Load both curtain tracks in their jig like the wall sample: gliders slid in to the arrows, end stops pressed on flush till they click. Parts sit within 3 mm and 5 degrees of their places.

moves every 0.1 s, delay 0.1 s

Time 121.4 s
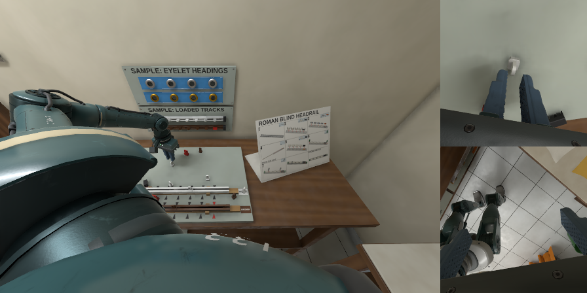C544 R601536219500600500577500437110e608515153 L436639369500600500409500540017e400543317 E540543

L501514499
L501515499
L500511500
L499506500
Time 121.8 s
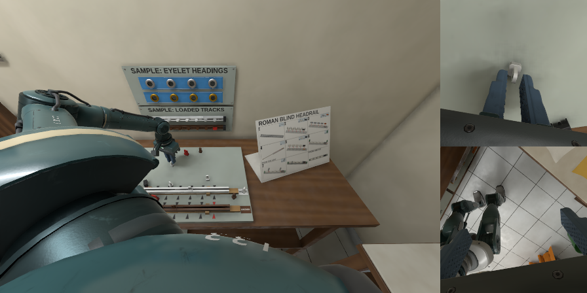C544 R601536219500600500577500437110e608515153 L436645369500600500409500541017e402544319 E540543

hold
hold
L500500500500501500483
hold
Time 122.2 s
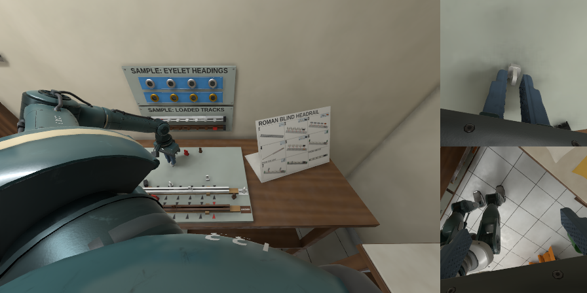C544 R601536219500600500577500437110e608515153 L436645369500600500409500542015e402544319 E540543

hold
hold
hold
hold
hold
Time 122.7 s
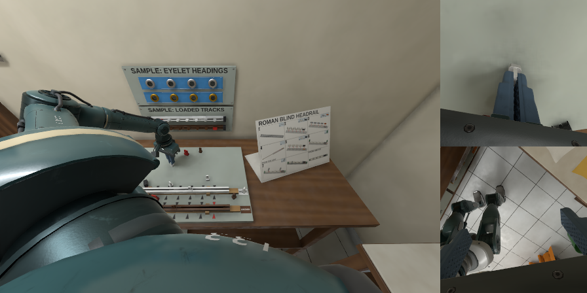C544 R601536219500600500577500437110e608515153 L436645369500600500409500542003e402544319 E540543

hold
L500489500
L498478498500501500500
L490469490500506500500
L479467480500514500500
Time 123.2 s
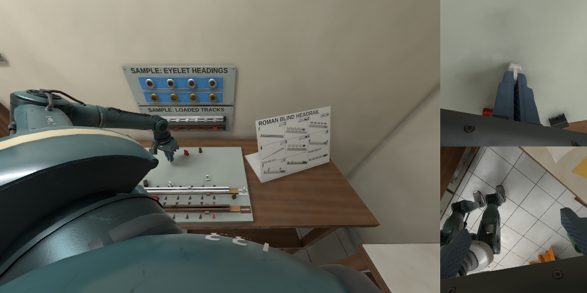C544 R601536219500600500577500437110e608515153 L435639368500600500410500543003e400543317 E540543

L469477472500523499500e471492460
L464490466500529498500e473494456
L461499463500533498500e477494455
L461500464501534498500e481492455
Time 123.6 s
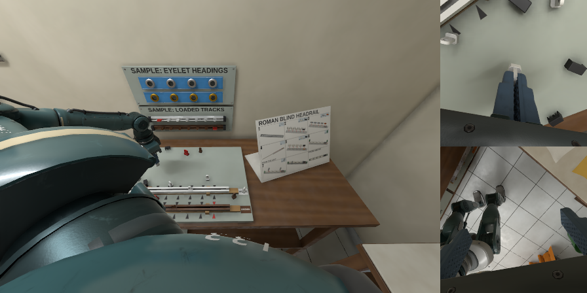C544 R601536219500600500577500437110e608515153 L422631355502600500430502572003e389540301 E540543

L461501463501534498500e485491456
L461500464501533498500e488491457
L461502463501532499500e491492457
L462506464501528499500
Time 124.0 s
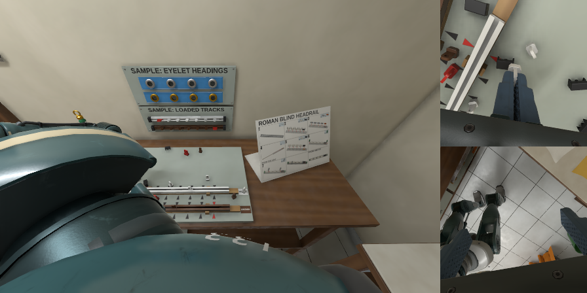C543 R601536219500600500577500437110e608515153 L403632338506600500478501597003e381536277 E540543

L469515471501520499500
L479523481500511500500
L489525491500505500500
L496519497
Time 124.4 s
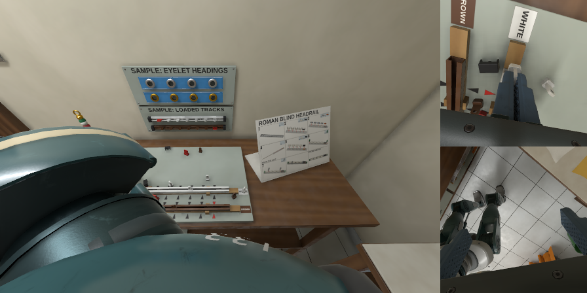C544 R601535219500600500577500437110e608515153 L394639328507600500497501600003e381536272 E540543

L500510500
hold
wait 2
L501500500
L503500500
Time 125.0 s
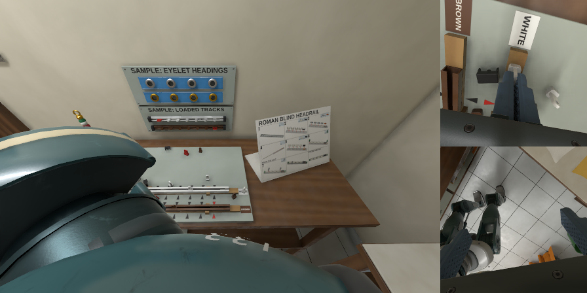C544 R601535219500600500577500437110e608515153 L394642328507600500497501600003e381537273 E540543

L505500500
L506500500
L506500500
L506500500
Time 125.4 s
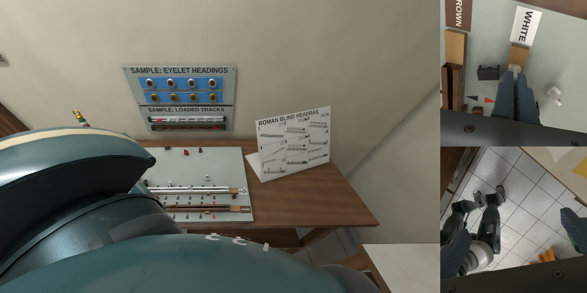C544 R601535219500600500577500437110e608515153 L396642328507600500497501600003e381537274 E540543

L504500501
L502500501e499503497
Le500503497
hold
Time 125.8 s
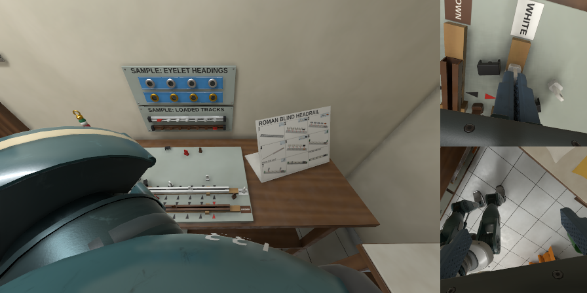C544 R601536219500600500577500437110e608516153 L397643328507600500497500600003e381538273 E540543

hold
R500499501
hold
hold
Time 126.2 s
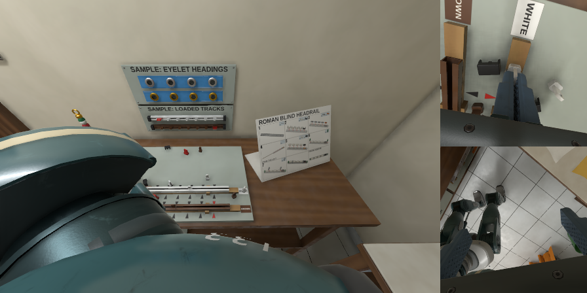C544 R601534220500600500577500437110e608514153 L397641328507600500497501600003e381536273 E540543

hold
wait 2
L507500500500500501500
L516500500500500502500
L529500500500500503500
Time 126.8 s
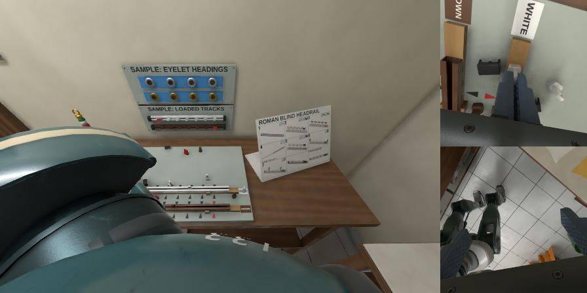C544 R601535220500600500577500437110e608514153 L399641329506600500497500600003e381536275 E540543

L539500500500500504500
L546500501
L550500501500500502500e505509525
L551500501
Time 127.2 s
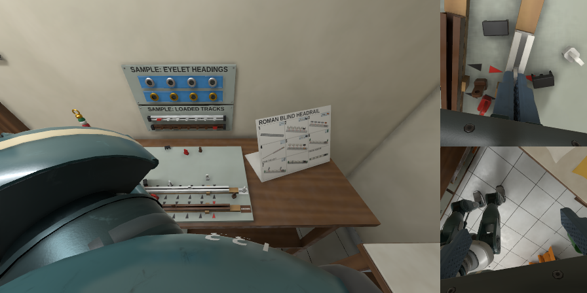C544 R601535220500600500577500437110e608514153 L416641329501600500497500600003e383537284 E540543

L550500501
L550500500
L549500500
L544500500
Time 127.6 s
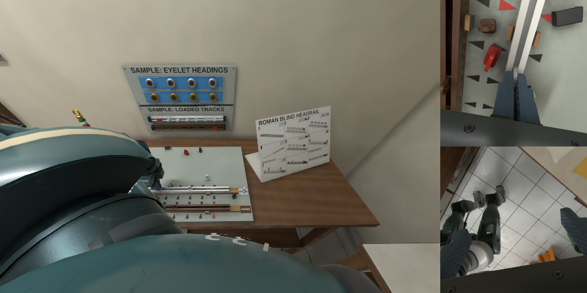C544 R601535220500600500577500437110e608515153 L435641329500600500498500600003e386540295 E540543

L537500500
L527500500
L518500500
L509500500
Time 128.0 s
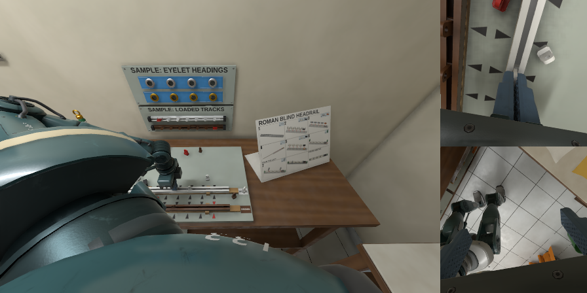C544 R601535220500600500577500437110e608515153 L451642329500600499498501600003e394543309 E540543

hold
hold
hold
L500500500501500500511
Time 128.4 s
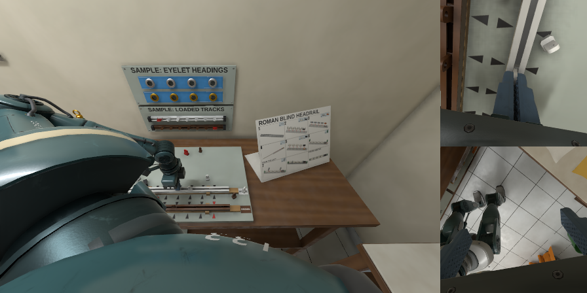C544 R601535220500600500577500437110e608515153 L453642329500600499497501600003e394543310 E540543

hold
hold
hold
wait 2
L500491501
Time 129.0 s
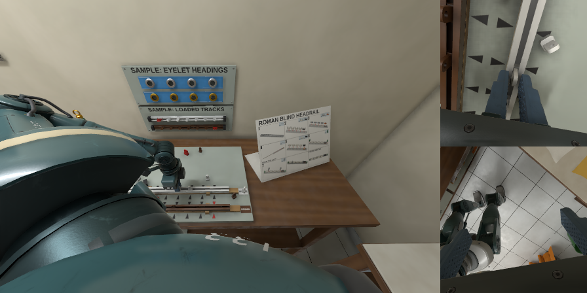C544 R601535220500600500577500437110e608515153 L453642329500600500497500600014e394543310 E540543

L501482506500500500503
L506482521
L510488537499502500500
L514494547499504500500
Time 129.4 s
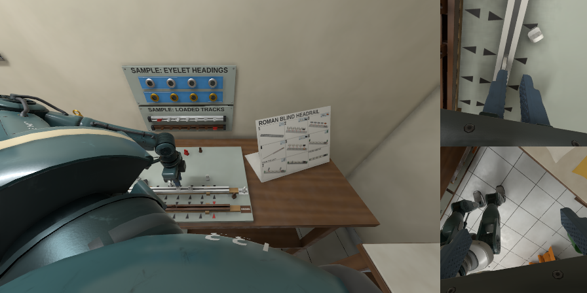C543 R601535220500600500577500437110e608515153 L455635338500600500499500600017e395543311 E540543

L515498550500505500500
L514500550500506500500
L513500550500506500500
L514500550500506501500
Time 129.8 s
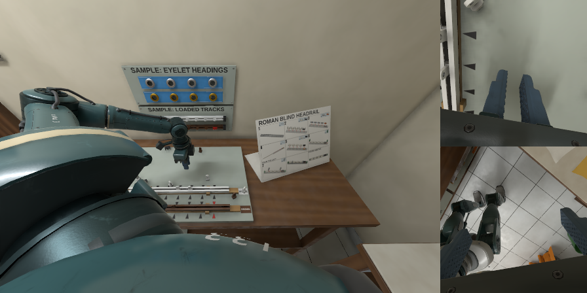C544 R601535220500600500577500437110e608515153 L461635359501600499507501600017e406544323 E540543

L514500549501506501500
L514500549501506500500e534501524
L513500549500505500500
L513502547500504500500
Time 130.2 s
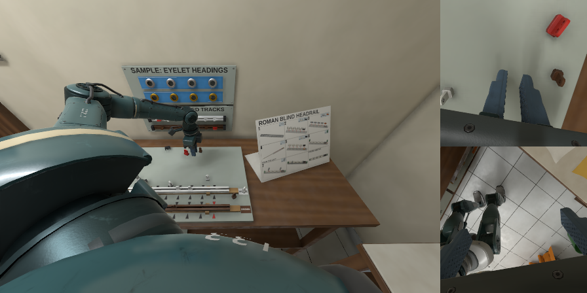C544 R601536220500600500577500437110e608515153 L467635380500600499515501599017e420545333 E540543

L511506541501503500500
L507509529
L503511516
L501508507
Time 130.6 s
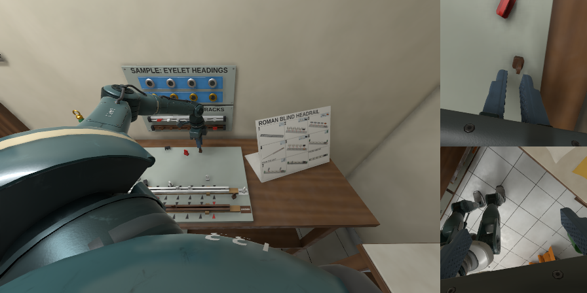C544 R601536220500600500577500437110e608515153 L470638393500600499518501598017e430548338 E540543

hold
hold
hold
L499506499
L499513499500499500500
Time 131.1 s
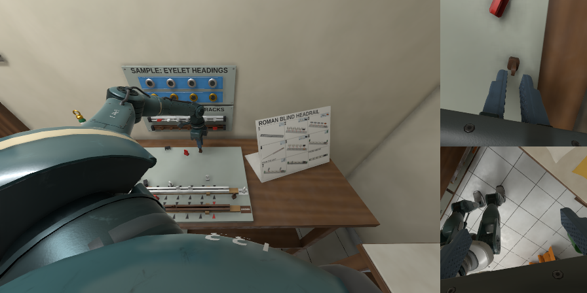C544 R601536220500600500577500437110e608515153 L470639394500600500518500598017e433550338 E540543

L499515499
L499512500
L499507500
hold
